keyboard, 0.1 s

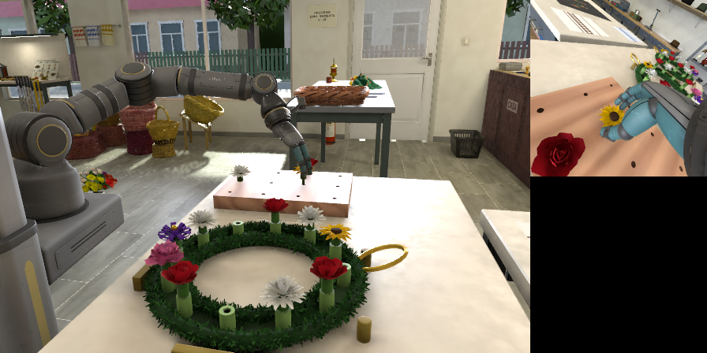R 84 273 908, 30 95 5, 18 0 -98, 46, tips 13 10 105, 17 68 105, 3 69 105. Base. Camera 317, -1 31 95, 100 3 0

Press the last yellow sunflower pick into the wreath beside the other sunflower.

> r17 s8 q1 x16
